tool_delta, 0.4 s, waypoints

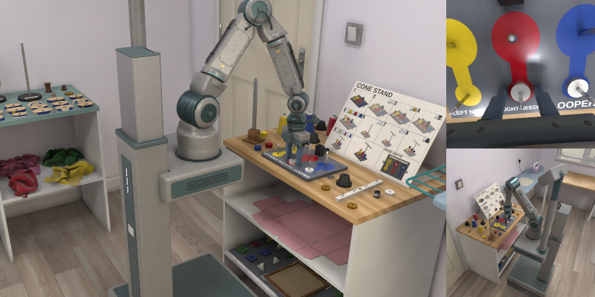R 273 737 1637, -1 100 0, 54 0 -84, 45. Base. Camera 1524, 0 39 92, 100 -1 0

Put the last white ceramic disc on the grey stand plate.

R500502479500500500501 B500500500
